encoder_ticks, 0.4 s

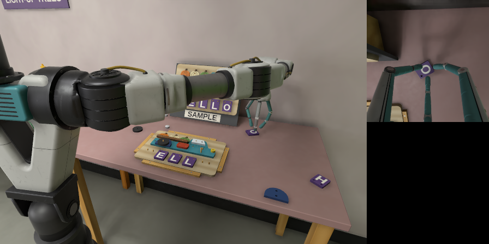R joints 94 60 -99 37 -82 83 -69, 611 -629 37, 0 0 -100, -69 -72 0, 34, tips 0 -24 199, 20 12 199, -20 12 199. Torso joints 292. Base. Camera -341 -427 546, 87 14 -47, 15 -99 -1
3114,2726,918,2470,1112,2992,1263,34,0,-24,199,20,12,199,-20,12,199,292,0,0,2048

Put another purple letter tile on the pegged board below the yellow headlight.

3113,2730,918,2479,1111,2990,1268,43,0,-30,199,26,15,199,-26,15,199,292,0,0,2048
